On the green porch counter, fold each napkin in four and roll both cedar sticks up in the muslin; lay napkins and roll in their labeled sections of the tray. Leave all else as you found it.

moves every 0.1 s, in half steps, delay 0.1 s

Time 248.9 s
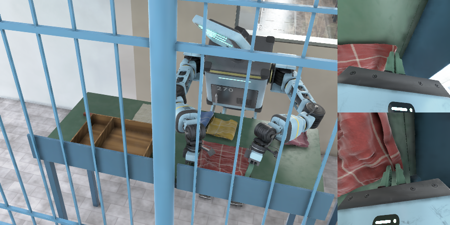C535 R526789542496599484474483405012e507738625 L585780527468588464476456414002e666740589

R501506508500500500494
R501504508
R501506506
hold
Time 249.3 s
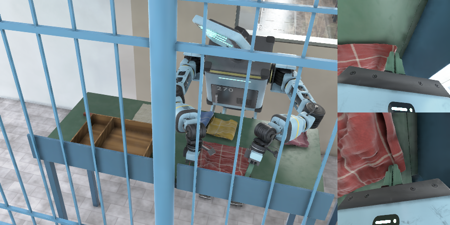C535 R527789543496598483474483405001e505739626 L585780527468588464476456414002e666740589

hold
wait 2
R501504504
R501504508502500500500
R502506512504500499500
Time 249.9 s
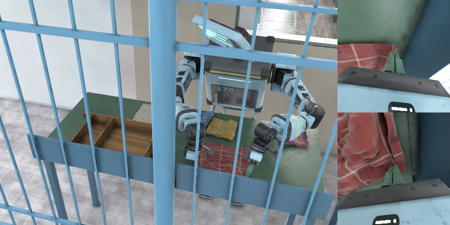C535 R527789544496598483474483405001e504739626 L585780527468588464476456414002e666740589

R502506514506500499500
R502506516506500499500
R503508518506500499500
R501508520506500499500
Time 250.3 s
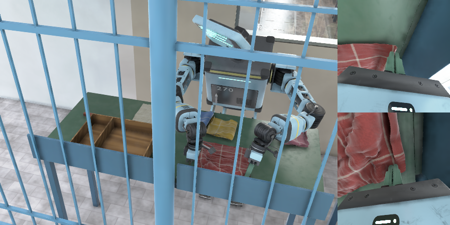C535 R527789547496599486474486405001e503739627 L585780527468588464476456414002e666740589

R501506520506502499500
R503508518506502499500
R502508514506500499500
R502506510
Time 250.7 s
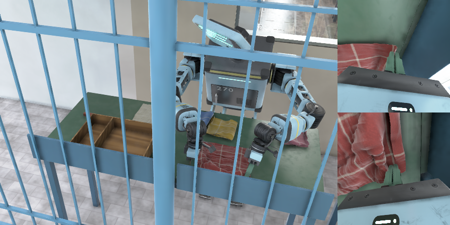C535 R528789550497599490473489404001e501740628 L585780527468588464476456414002e666740589

R501506506504500499500
hold
hold
R500494500
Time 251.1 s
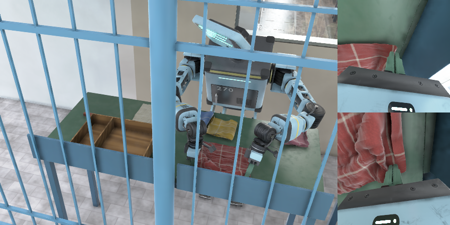C535 R528789552497600492473491404001e501740628 L585780527468588464476456414002e666740589

R498488498500500500519
R497480494504500499500
R497478492510500496528
R498480488512500496500
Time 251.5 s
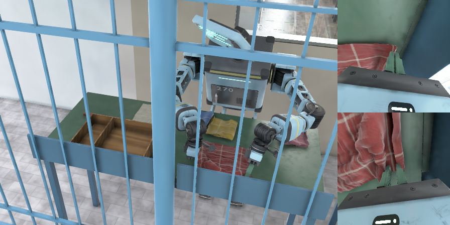C535 R528787551497600493473493404020e502738627 L584780527468588464476456414002e666740589

R496486486510500496500
R497492492
R498496498502500500500
hold
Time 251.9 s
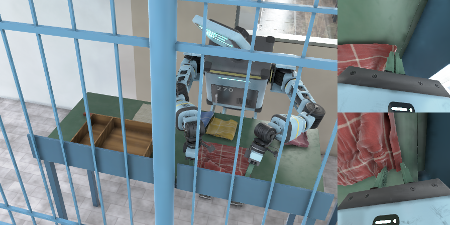C535 R527784549500600500473500404036e511735624 L585780527468588464476456414002e666740589

hold
hold
R498502488
R497504478500500500503
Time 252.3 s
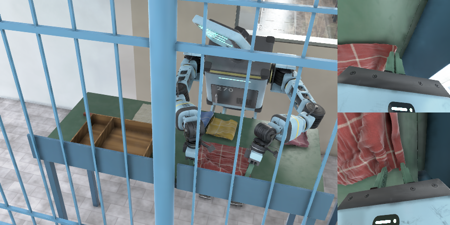C535 R527784549500600500473500404036e511735624 L585780527468588464476456414002e666740589

R499508480500500500503
R498512488498500500503
R497518492
R497522496
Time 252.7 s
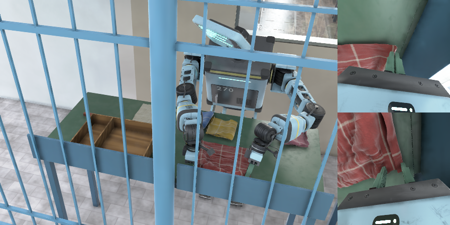C535 R527786545500600500473500404039e520733622 L585780527468588464476456414002e666740589

R500516500
R500506500500500500497
R498500500500500500508
hold
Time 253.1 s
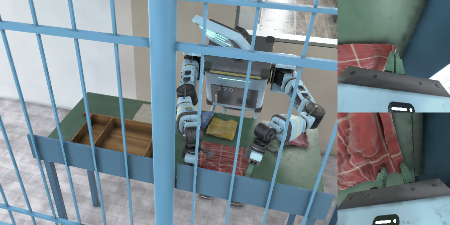C535 R526789545500600500473500404037e521735622 L584780527468588464476456414002e666740589

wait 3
R500502500
R500506500
R500506500
R500506500
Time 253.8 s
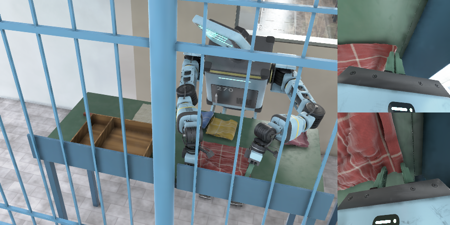C535 R526789545500600499473500404037e521735622 L585780527468588464476456414002e666740589

R500506500
R500506500
hold
R500506500500500500495
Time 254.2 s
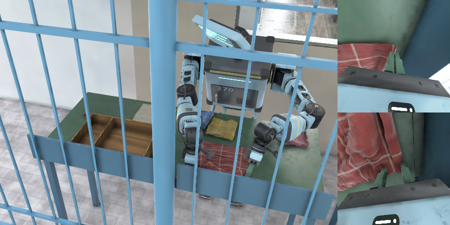C535 R526790545500600499473499404037e521735622 L585780527468588464476456414002e666740589

R500506502
R501506504502500500492
R501506506
R503506506500500500497
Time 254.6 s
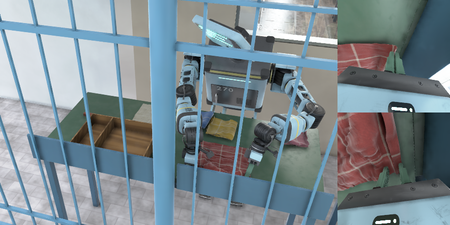C535 R527790545500600500473500404027e520736622 L585780527468588464476456414002e666740589

hold
R501506506502500500496
R503506506502500500500
R503508506500500500496
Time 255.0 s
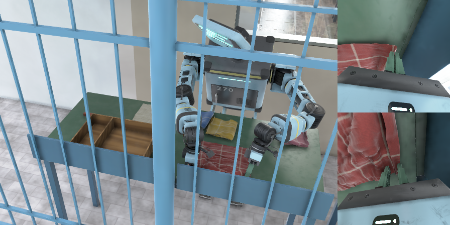C535 R527790546500600499474499404021e517736623 L585780527468588464476456414002e666740589

hold
R501506506502500500496
R501506506
R501508506502500500494
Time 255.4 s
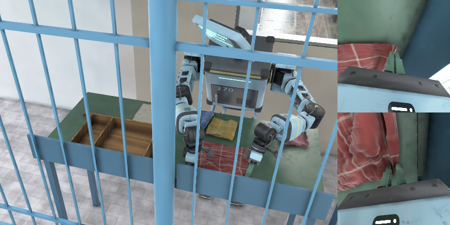C535 R527790547499600499474499404013e515737623 L585780527468588464476456414002e666740589

R504508510500500498494
R504508510500500498495
R501506506502500500500
hold
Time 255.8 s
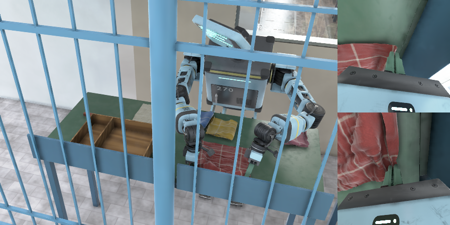C535 R527790548500600499474499403003e511738624 L584780527468588464476456414002e666740589

hold
hold
hold
R500494502498500500500 L498500502
R500482502494500501500 L499498504500500498500
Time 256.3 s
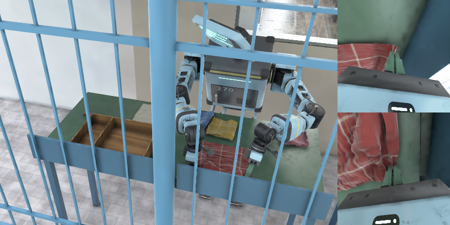C535 R528789548500600499474499403003e512738624 L585780527468588464476456414002e666740589

R498472502492502501500 L499496506
R500468502492502501500 L499494508500498498500
R501468504490500502500 L502490510499498496500
R501466508490500502500 L502486514
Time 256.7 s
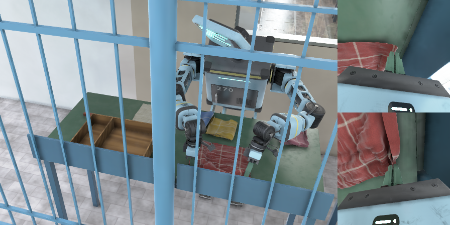C535 R528784549498600493473493404003e506737626 L584779529470588463476456413002e666740589

R498466512490500502500 L503480520501498496500
R498466514490500502500 L506476523
R501470518490500500500 L506476527502498498500
R503474522490498500500 L507480529501498496500
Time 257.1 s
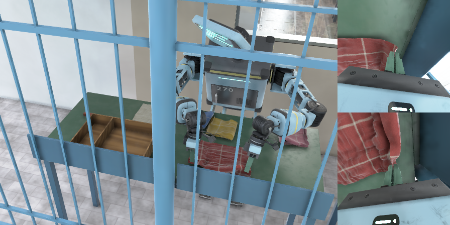C535 R527776552497599485473485405003e498735629 L585774533473589463476457413002e667737589

R504480528490498502500 L507482533
R507482533490500502500 L510484537502500498500
R508484539492500501500e461496522 L511486543502498498500e521488505
R509486543492500501500 L511488547501498496500e519486503
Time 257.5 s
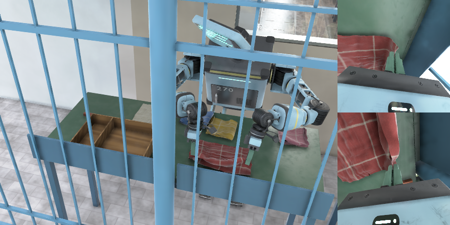C535 R528772558497597478474478406003e490736633 L587770541475590464476458413002e670735590

R509490543490500502500 L511490547e517490503
R509494543490500502500 L511494547502500498500
R510498541492500501500 L511500547502498498500
R510506541494500499500 L511508547499498496500
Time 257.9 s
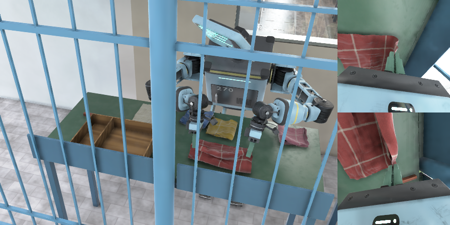C535 R530770568495595471474470408003e482736638 L589769551477591464475459412002e674733591

R508512541492498499500 L511512543
R508516541492498501500 L511516543500500498500
R510516537492500501500 L510518541502498498500
R510518535494500501500 L510520539499498496500e509500503
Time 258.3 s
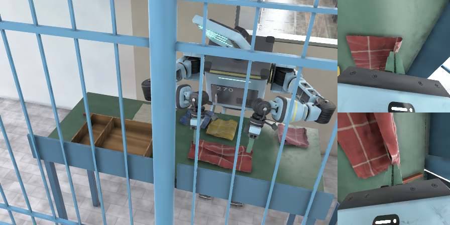C535 R532772577495594465475465410003e477738643 L592771561479591463475459412002e678735592

R507520531496500501500 L508522535
R507524529496500501500 L507522533500500498500
R506526527 L507526529
R506524523498500500500 L506528525
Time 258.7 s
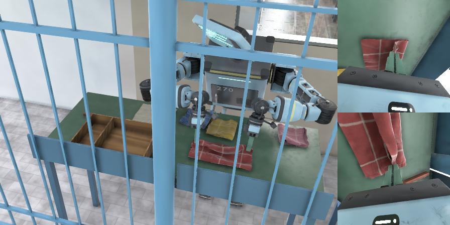C535 R534777583495592461475461411003e473742646 L593776568481591462475459412002e680736592

R505524521498500500500 L508528523
R503524518 L507526519500498498500
R504526515498498502500 L505526517
R504528514 L502526514
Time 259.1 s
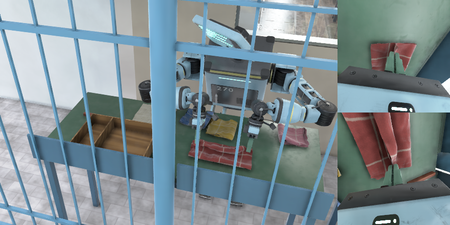C535 R534782588495592460475460412003e472745648 L595782573483591462476459412002e681739593

R504526512500500500500 L504528512
R504524510 L504526510
R501516506 L501516506
hold
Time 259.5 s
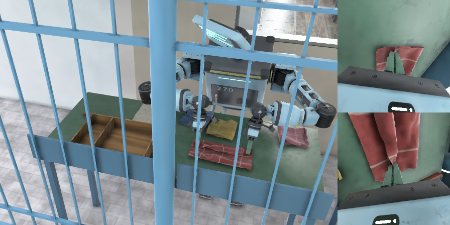C535 R535788590494592460476460412003e472748650 L595788575483591462476459412002e682742594

hold
L500502500
R500500500500500500514 L500500500500500500514
R500496502 L500496502502500498500
R501490506504502501518 L501492504503500495517e491484495
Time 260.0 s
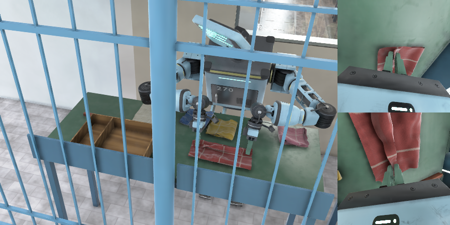C535 R535788590494592460476460412014e471748650 L595788575483591462476459412014e682743594

R503486506509502503500 L501488506505498491500
R503484506513502504504e511478482 L503484506508496489504
R503482506516502501500 L503484506513496490500
R501480504518502499500 L501482504515498492500
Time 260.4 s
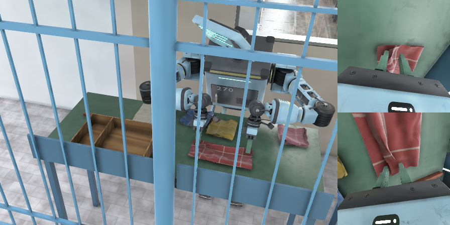C535 R536785591492594467475466409029e473746648 L596785577490594467475465410028e679739592

R500482502517500495500 L500482500517500493500
R500482500517500495504 L500482498517500495504
R500484500515500496500 L499484496515500496500
R500488498512500496500 L499486496512500496500
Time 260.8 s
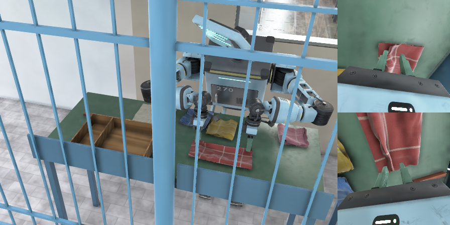C535 R536781592494598480474479406033e475743645 L596781577494598479474478406032e676737591

R502492498506500497500
L500498498502500500500
R500500500
hold
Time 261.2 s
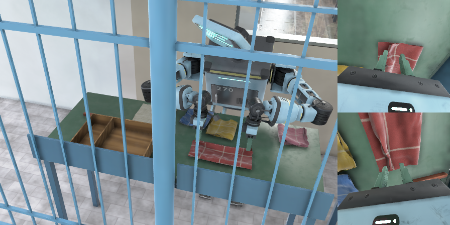C535 R536779592496599483474483405033e476742644 L596780576495598483474482405032e674736591

hold
hold
hold
R498502500
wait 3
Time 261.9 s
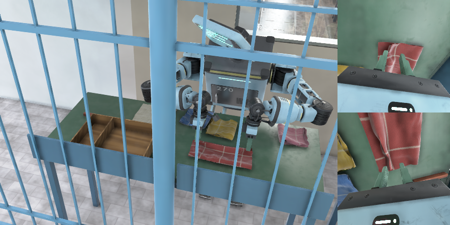C535 R535780592496598483474483405033e476742644 L596780576495598483474482405032e674736591

R498500490506500499490 L497502492506500497490
R497502482510500498480 L492502485510500496480
R497504480512500496500 L489504481512500496500
R498506486512500496493 L492506485512500496492
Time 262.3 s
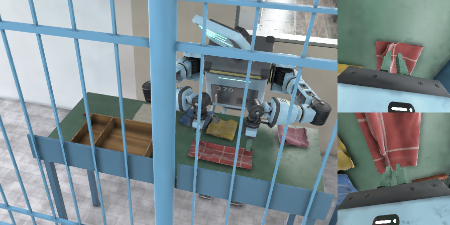C535 R535780589497599488474488404013e477742643 L595780574497599488473487404012e673736590

R498508490512500496500 L496508490510500498500
R499512494510500498495 L499510494510500498495
R500520498508500499500 L499516496510500496500
R500528500508500497500 L500520498508500497500
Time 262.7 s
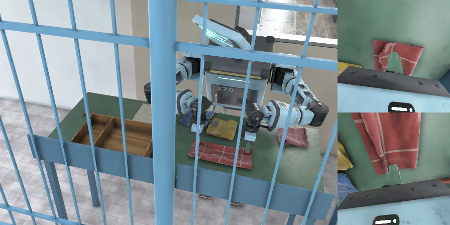C535 R535782587499600496474496404000e479742641 L594782572499600496473496404000e670737590

R500526502508500497500 L500522502506500497500
R503520508506500499500 L501520506506500499500
R507514519506500499500 L504516515506500499500
R509510529 L508512525504500499500
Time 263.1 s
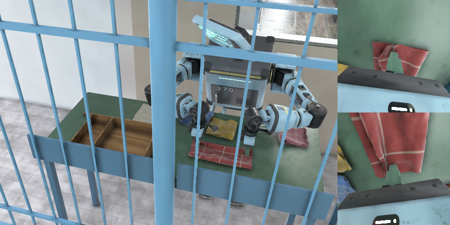C535 R535787588500600501474501404000e480745641 L594786573500600501473501404000e668740590

R509506531504500499500 L509510529504500499500
R509504531 L509508529e512498502
R509504529 L508506527
R507502529 L508502527
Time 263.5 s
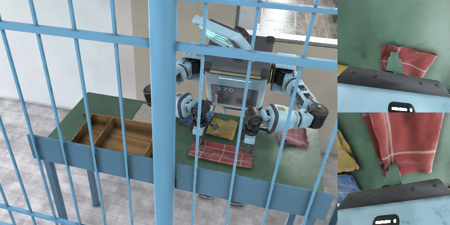C535 R537788595501600504474504404000e479747642 L596788579501600503473503404000e671741590

R509500531 L507500529
R509498529e491496507 L509498529
R505496519 L507496521
R504492510498500500500 L504492510498500500500
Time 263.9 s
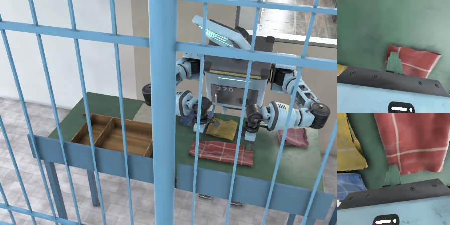C535 R539788601501600504474504404000e477747644 L597788585501600503473503404000e673741591

R501488504 L501488504
R500482500498500500500e492476501 L498484502498500500500
R500478500498500500500e494468499 L500480500498500500500
R500476500498500500500e496472499 L500476500
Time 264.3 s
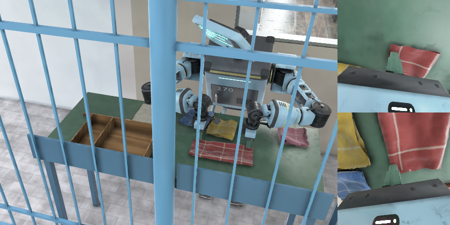C535 R539785602500600502473502404000e476745644 L597786586500600501473501404000e674740591

R500474500498500500500e498478498 L500472500498500500500
R500474500498500500500 L500474500
R500484500 L500484500498500500500
hold
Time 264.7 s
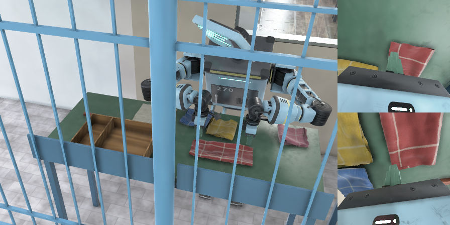C535 R539780602500600500473501404000e475740644 L598780586500600500473500404000e674737591

hold
R499496492500492500510 L500498498500510500510
R496494485500482500508 L498496498500520500508
R493494483500478500500 L498496500500524500500
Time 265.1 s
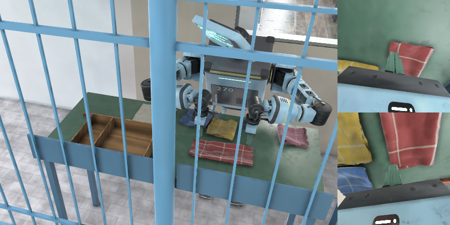C535 R539779601500600501477501403006e476739644 L598780586500600500469500405006e674737591

R493494483500478500500 L498498500500524500503
R493494483500476500503 L496498501500524500500
R493494481500476500505 L494496501500524500503
R493494481500476500500 L494496501500526500500
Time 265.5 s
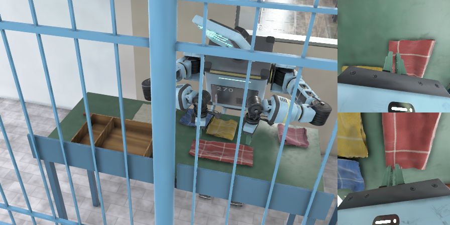C535 R537778597500600501495501400011e476738643 L597779586500600500452500412011e673737590

R493494481502474500503 L494496499500526500503
R493494481502472500500 L492498501500528500500
R493494481500472498503 L490498502500530500503
R493496481500472498500 L490496502500530500500
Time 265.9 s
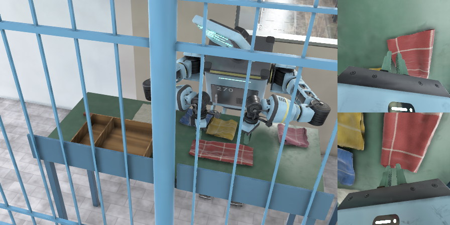C535 R536777593501600502515502401017e478737642 L595778586500600500435500424017e671736590

R493498479500470500504 L488496502500532500504e490490498
R493498479500470500500 L488496502500532500500
R490498477500468500504 L486498502500534500504
R490500477500466500500 L484498502498536500500
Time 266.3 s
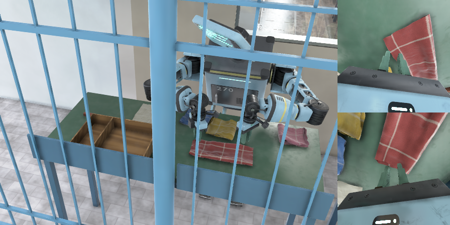C535 R534776589501600502536502407025e479737641 L593778587500600500419500442025e669735590

R492500475502466500504 L480496503498536500504
R492500475502466498500 L476496504498536500500
R492500475502464498505 L472496504498536500505
R490502475500462498500e509490493 L469498507498536500500
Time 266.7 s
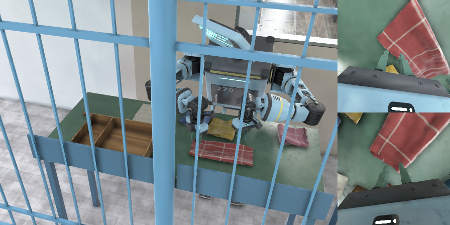C535 R532776583501600504559502419034e481736639 L588777587500600499406499466034e665735589

R490500475500462498504 L467498507498538500504
R493500479502464498500 L463498508496538499500
R493500483502466498503 L461498508496536499504
R494500487500468498500 L459498508498532500500
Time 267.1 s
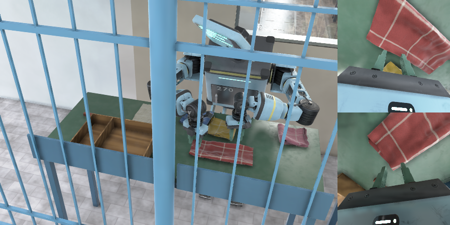C535 R531776578502600505579502439041e484735637 L580776589500600497400500494042e658734588

R494500491500470498503 L455500511500528500504
R497502492500476498500 L449502512498522500500
R497504494498480498503 L441502513498516498504e442490505
R497506494497482496500 L438502516498514498500
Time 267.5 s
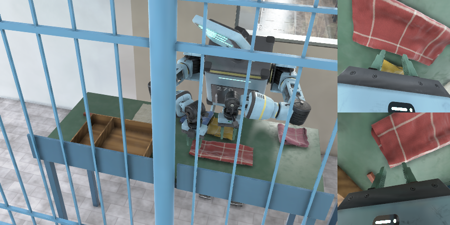C535 R530776576503600505590500456047e485735636 L570777591499600496401500513050e648734588

R495508497499482496500 L438504518498514498503
R497508496499482496500 L440504516498514500500
R500508498498484498503 L441504513500512500500
R500508498498490498500 L445504513500510498500
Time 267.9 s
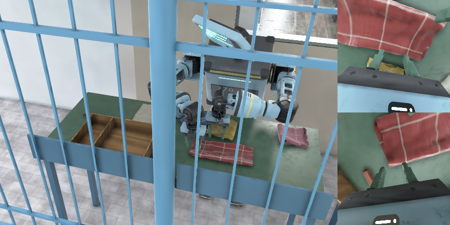C535 R529778575505600505595497469050e485736636 L557777594500600495403501523053e634733590

R498508500500494498500 L450506514498506498500
R498506500 L454506513498502498500
R500506500500498500500 L457510511
R502508500 L459512510500500498500
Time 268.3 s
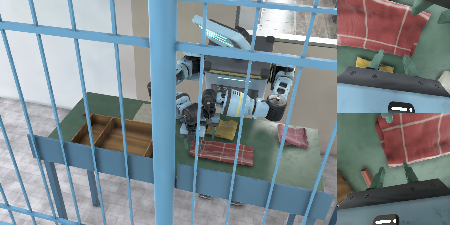C535 R529780575505600505596496473050e484737637 L546778597502600494404503527053e622733594

R502508500 L459512510e457498521
R500508500 L459512510498500498500e459492521
R500508500 L463512510498500498500e463500522
L479508507e476504514
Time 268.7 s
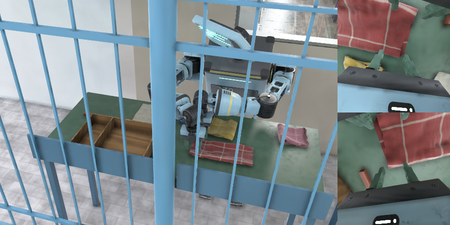C535 R529782575505600505596496474050e484738637 L537781599503600493404505527053e613732598

hold
hold
hold
hold
